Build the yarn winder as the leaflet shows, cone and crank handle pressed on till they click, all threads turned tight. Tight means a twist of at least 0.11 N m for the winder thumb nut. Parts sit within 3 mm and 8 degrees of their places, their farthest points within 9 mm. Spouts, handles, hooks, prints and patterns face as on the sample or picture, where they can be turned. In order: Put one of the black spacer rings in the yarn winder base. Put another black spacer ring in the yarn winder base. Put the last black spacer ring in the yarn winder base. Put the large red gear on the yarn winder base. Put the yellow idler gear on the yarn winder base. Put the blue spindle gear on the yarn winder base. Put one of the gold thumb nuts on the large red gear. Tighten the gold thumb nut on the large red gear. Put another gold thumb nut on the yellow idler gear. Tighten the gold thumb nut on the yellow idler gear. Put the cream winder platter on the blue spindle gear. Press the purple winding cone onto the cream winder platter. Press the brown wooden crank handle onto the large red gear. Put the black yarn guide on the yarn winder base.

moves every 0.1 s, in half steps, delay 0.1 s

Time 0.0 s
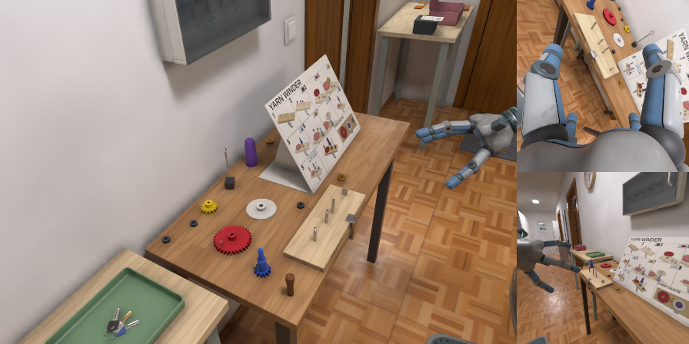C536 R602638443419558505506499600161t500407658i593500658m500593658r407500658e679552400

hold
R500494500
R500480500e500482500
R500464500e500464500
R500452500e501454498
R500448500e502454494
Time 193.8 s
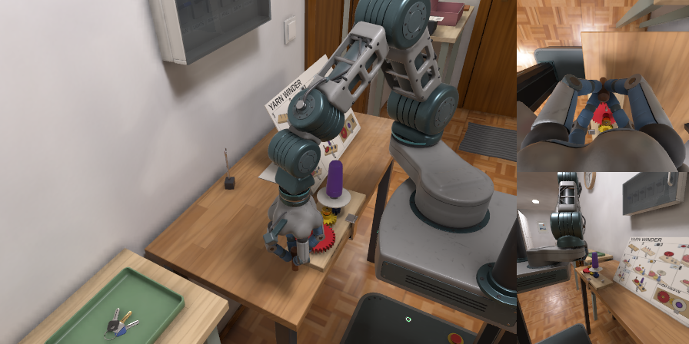C536 R511656393500600500477500597013t500485656i517500656m500517657r484500656e557546425

R536482573
R529494561
R521506541
R511512522
R503512508
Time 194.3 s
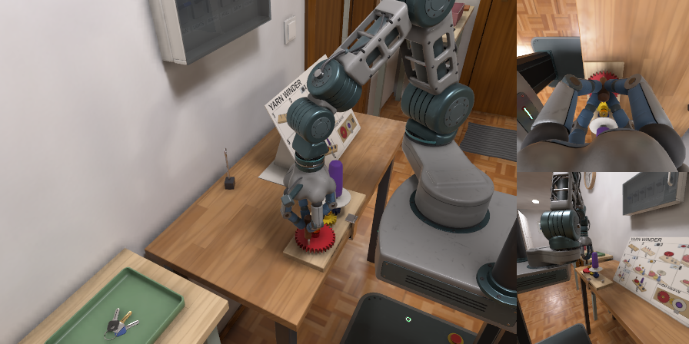C536 R520653410500600500477500597013t500485656i517500656m500517657r484500656e569541434

hold
R500500500
hold
hold
R498506499503500499500
R499512497505500498500
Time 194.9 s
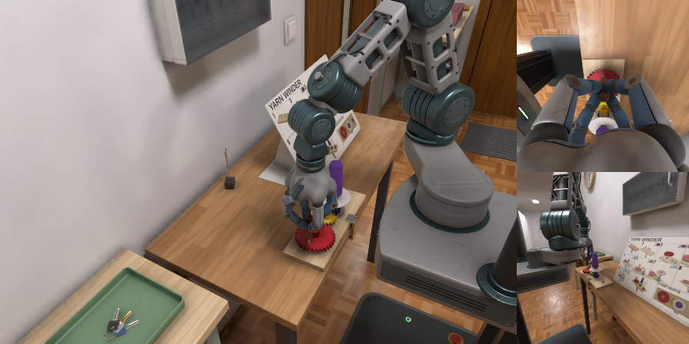C536 R520654411501600501477500597013t500485656i517500656m500517657r484500656e568541434

R499514497
R501516498
R502520501
R500522500
R500514500
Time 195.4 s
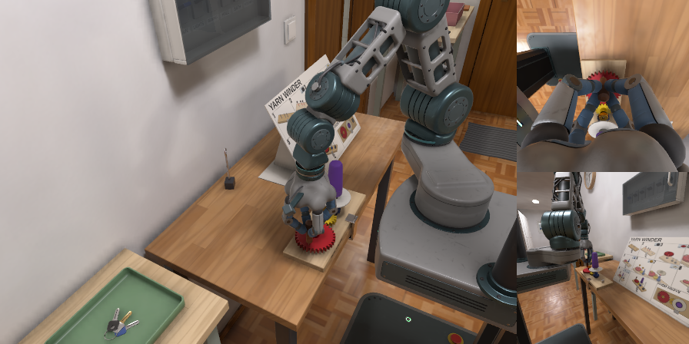C536 R520658411501600502477498597013t500485656i517500656m500517657r484500656e566542432

hold
R500500500
hold
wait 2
R500506500t500516491i475500485m500473484r525500484
R500514500t500527482i461500469m500459468r539500469
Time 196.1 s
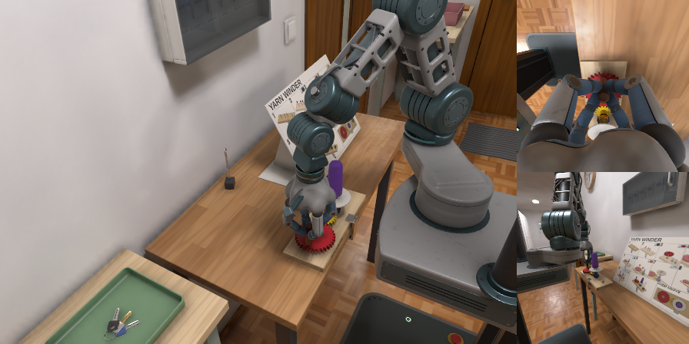C536 R520660411501600502477498597013t500485656i517500656m500517657r485500656e564543431

R500518500t500533476i454500458m500453457r546500458
R502520501t500532476i454500458
R502526501t500532476m500453457r545500458
R501530503t500532475i454500458
R501532503
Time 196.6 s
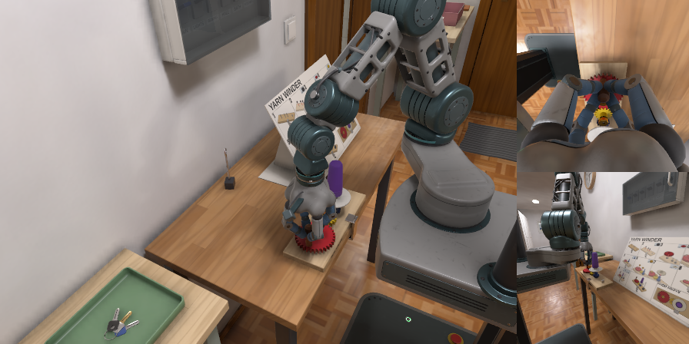C536 R520661410500600502477498597011t500486655i516500656m500516656r486500655e563544431

hold
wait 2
R501522503t500528481i459500466m500458465r540500466
R501514503t500523486i465500474m500464473r535500474
R501508503t500518490i471500481m500470480r528500481
R501502503t500513494i479500488m500478487r521500488
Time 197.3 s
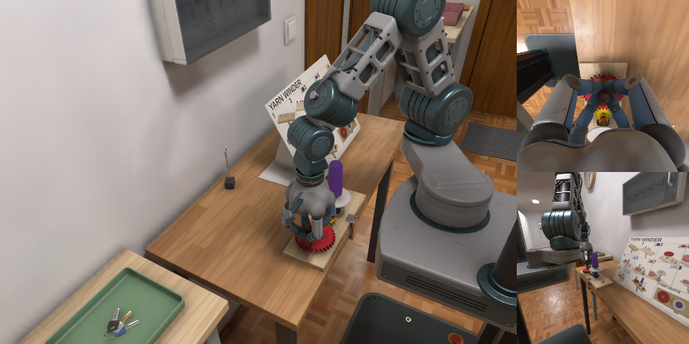C536 R519662410501600502477498597012t500486655i516500656m500516656r485500655e563544431

R502498501t500508497i487500494m500486493r513500494
R502496501t500505499i492500497m500491496r508500497
R502492501t500504499i494500497m500493497r506500497
R499490502t500503499i495500498m500494498r505500498
Ri496500498m500495498r504500498
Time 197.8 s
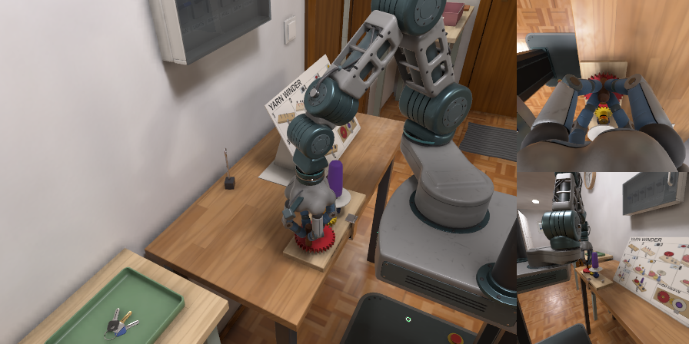C536 R520660411501600502477498597015t500484657i517500657m500518658r483500657e564543432

Rt500502499i497500498r503500498
R499496497i497500499m500496498
Rt500501499i498500499r503500498
Rm500496498r503500499
Rt500501500i499500500m500498499r501500500
R500500500t500501500i500500499m500499500r501500500
Rt500498500i502500500m500502500r498500500
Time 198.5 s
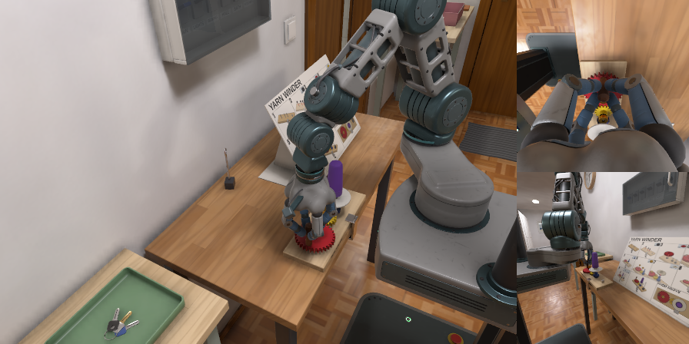C536 R520660411501600502477498597017t500484657i518500657m500519658r482500658e564543432

Rt500496500i504500500m500504500r496500500
Rt500492500i507500500m500507499r493500499
Rm500505499r495500500
Ri503500500
R500498500
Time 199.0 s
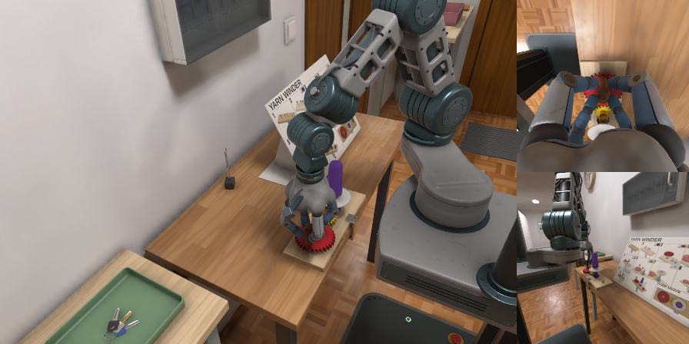C536 R520660411501600502477498597031t500476657i525500657m500525657r476500657e564543432

R500486500
R500470500
R499450502m500499500
R494436508502498501500
R478438529504492502500
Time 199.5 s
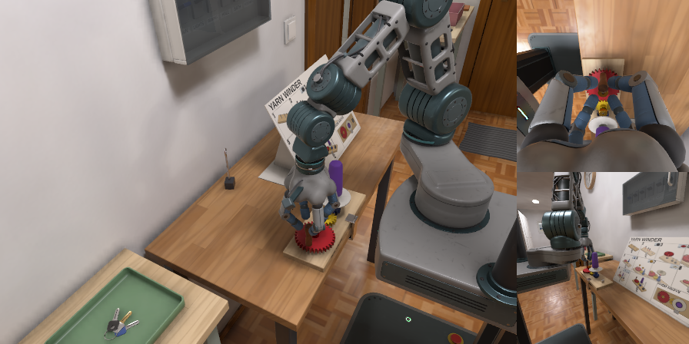C536 R519652411501600502477498597031t500475657i525500657m500525657r476500657e568541433

R463448553504488505500i501500500
R448462572504486505500t500503499i496500498m500495498r505500498
R441472582506486506500t500502500i498500500m500498500r501500500
R436480586506486506500t500502499i497500499m500496498r504500498
R435486588506486505500t500504498i493500497m500493497r507500497
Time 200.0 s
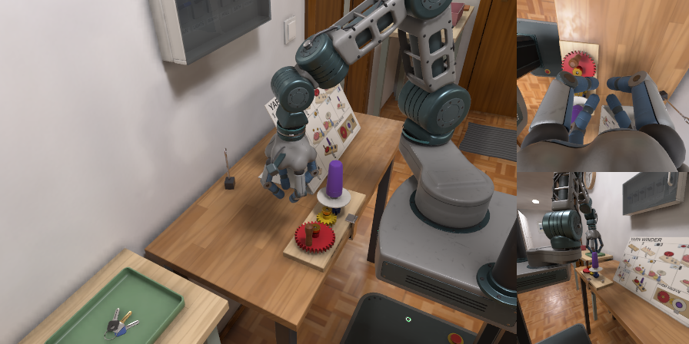C536 R506641429496600506465493593026t500477657i522500656m500522657r478500657e569539440

R437488589506486506500t500501500i500500501m500499500r501500500
R437488589509486505500t500502500i497500499m500496499r504500499
R435486588508486506500t500504499i494500498m500494498r506500498
R435488588506486506500t500498501i503500501m500504502r496500502e466522523
R435488588506486506500
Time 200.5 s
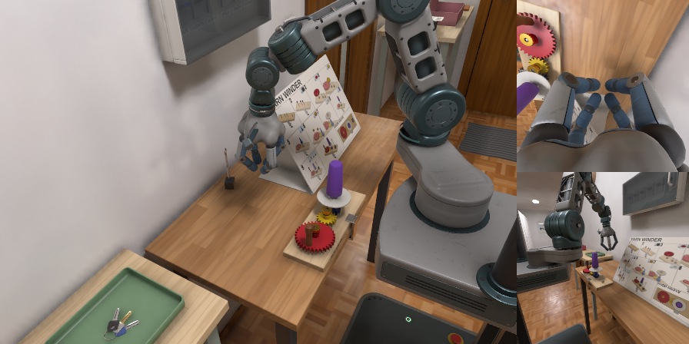C536 R491637450491599510455487588016t500481655i517500655m500516654r484500654e563541444

R438488587508486506500i506500503
R436490586508486506500
R435492588509488505500
R439498585509488505500
R444504577509488505500
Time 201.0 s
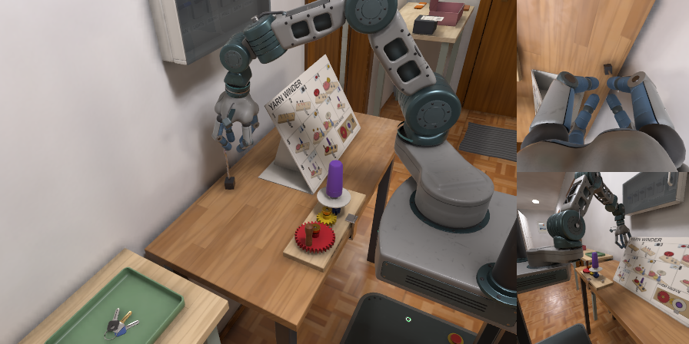C536 R474635473486598514445480581027t500477657i523500657m500523657r477500657e551547450

R460512554506490506500
R477518531503494504500
R491514513
R496506503502498501500
hold
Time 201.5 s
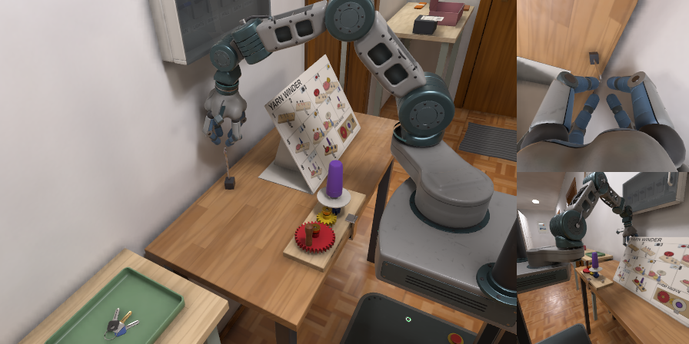C536 R467638484483597516441477577027t500477657i523500658m500523657r477500657e544552455

hold
hold
R498520499498502499500
R498538499496502495500
R497544501
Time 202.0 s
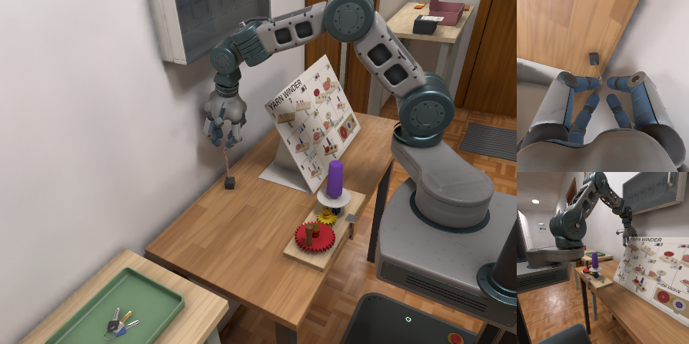C536 R467642483484598516441478577027t500477657i523500658m500523657r477500657e542553455

R497536501t500504500i495500500m500495500r505500500
R501528498
R501522498t500504500i495500500m500495500r505500500
R502514501t500504500i495500500m500495500r505500500
R502506501t500504500i495500500m500495500r505500500
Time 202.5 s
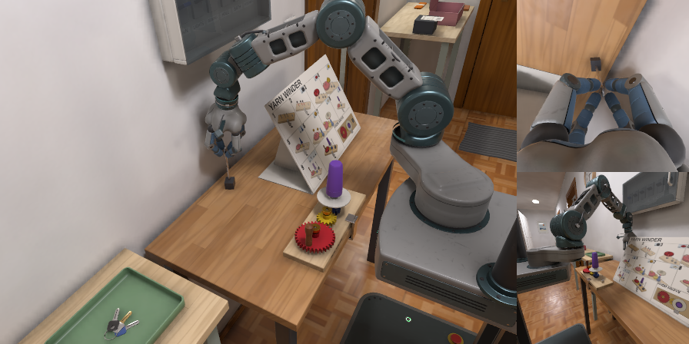C536 R466648483485598515441479578018t500481657i518500658m500518657r482500657e540555456

Rt500504500i495500500m500495500r505500500
Rt500504500i495500500m500495500r505500500
Rt500501500i498500499m500498499r502500499
R500494500t500503498i493500496m500493496r507500496
R500482500t500507495i487500492m500487492r513500492
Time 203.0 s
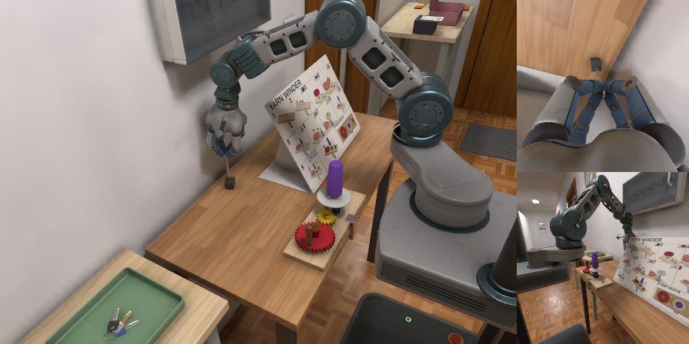C536 R467649484485598515441479578011t500485658i514500658m500515658r486500658e540555456

R509472491502496501500t500509494i485500491m500484491r516500491e519492494
R526466477504490500500t500508496
R546464461504482500500i487500493m500486492r514500492
R561466444504474497500
R574470437504470493500
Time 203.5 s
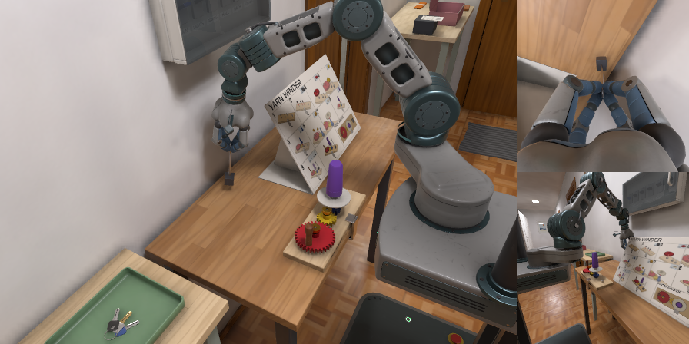C536 R473641478483597516434477571007t500487656i512500656m500513657r487500657e547551453

R580470438502466492500m500487493
R585472445499464493500
R593474456498464495500
R599476471498464495500
R602478479496462495500
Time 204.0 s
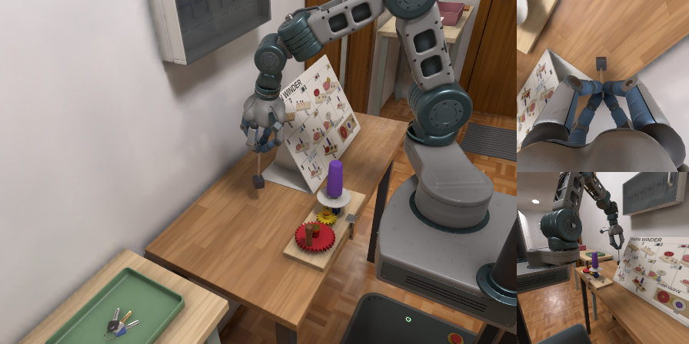C536 R495634464483598513414479547007t500487656i512500656m500513657r487500657e568541448

R601480485493462496500
R601482492494462499500
R600486499498462499500
R602490504500464500500
R601500510503464499500
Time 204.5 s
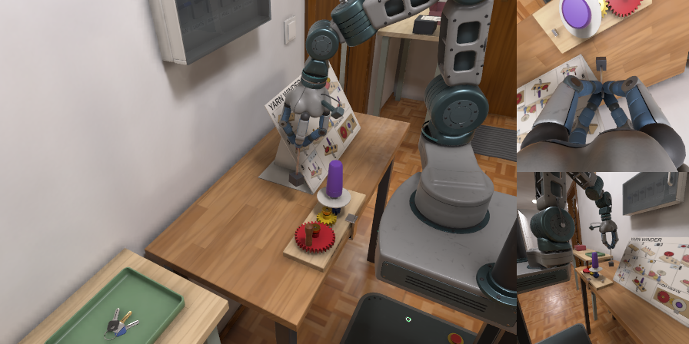C536 R524629461480598504403480513007t500487656i512500656m500513657r487500657e601535445

R603512516503464499500
R598524511500464500500
R591532503496468500500
R573532494491474500500
R549524492491482500500
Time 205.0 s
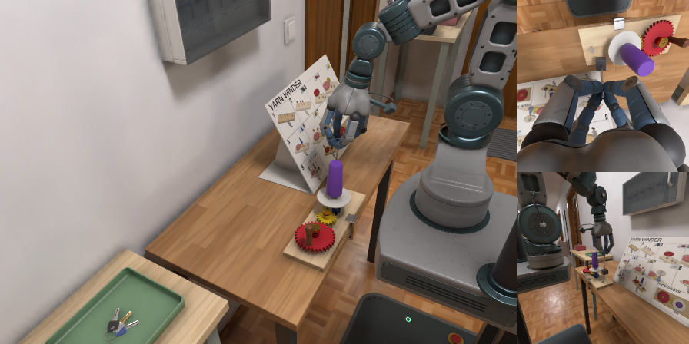C536 R548635463479598497403479485007t500487656i512500656m500513657r487500657e617535439

R525516495494490499500
R508506497
Ri488500494m499487493
R500500500
hold
